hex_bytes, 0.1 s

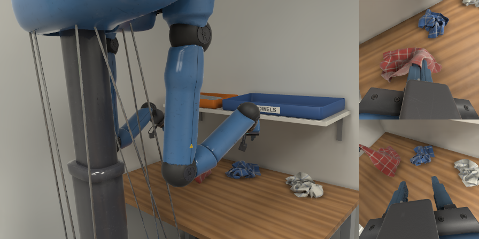R 235 333 1204, 10 57 81, 99 1 -12, 51. L -6 399 1497, 67 68 29, 16 26 -95, 5. Camera 623, -1 20 98, 100 5 0

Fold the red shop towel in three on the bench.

7B580181A85A8457B67418B081276E7CF8418B6FEA
